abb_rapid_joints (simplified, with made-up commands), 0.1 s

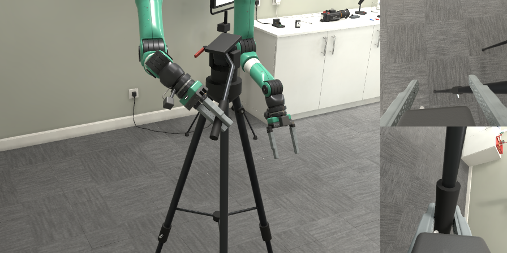R joints 18 39 69 -135 80 56, 565 -206 1274, 57 55 -61, 69 9 72, 24. L joints 0 -7 80 0 -45 0, 328 200 984, 48 0 -88, 0 -100 0, 80. Torso joints 606. Base. Camera 1649 -850 1843, -81 40 -42, 44 90 1
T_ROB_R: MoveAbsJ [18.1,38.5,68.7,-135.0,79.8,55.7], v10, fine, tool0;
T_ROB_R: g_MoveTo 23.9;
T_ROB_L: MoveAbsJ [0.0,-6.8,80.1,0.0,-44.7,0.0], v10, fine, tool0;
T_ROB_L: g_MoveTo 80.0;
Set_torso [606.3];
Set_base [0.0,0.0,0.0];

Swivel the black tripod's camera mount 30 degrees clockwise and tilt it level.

T_ROB_R: MoveAbsJ [20.4,34.6,82.7,-139.4,83.5,62.3], v600, fine, tool0;
T_ROB_R: g_MoveTo 15.8;
T_ROB_L: MoveAbsJ [-0.2,-6.5,79.5,-0.1,-44.3,0.2], v30, fine, tool0;
Set_base [-0.2,0.0,0.0];
